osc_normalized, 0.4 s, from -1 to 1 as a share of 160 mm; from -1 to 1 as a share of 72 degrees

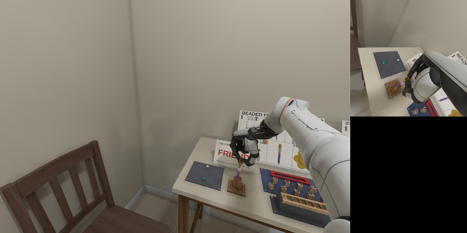R 608 -75 145, -1 1 -100, 93 36 -1, 0, tips 24 52 154, 26 81 156, 9 62 94, -14 58 84, -30 58 76. Base. Camera 34 163 540, 94 8 -32, 8 -100 0

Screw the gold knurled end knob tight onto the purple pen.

[-0.012, -0.007, 0.000, -0.002, 0.003, -0.365, 1.00, 0.000, 0.000, 0.000, 0.000, 0.000, 0.000, 0.000, 0.006, -0.021, -0.006, 0.006, -0.019, -0.004, 0.007, -0.020, 0.000, 0.000, 0.000]
